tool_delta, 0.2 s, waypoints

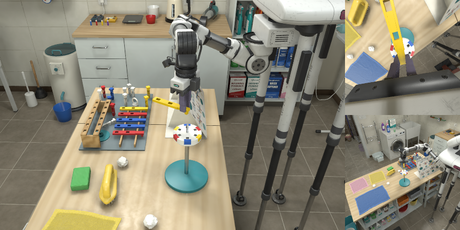R 37 558 861, 0 100 0, 53 0 85, 17. Base. Camera 1741, 0 57 82, 100 1 0

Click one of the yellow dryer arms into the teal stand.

R504504519500500500484 B500500500
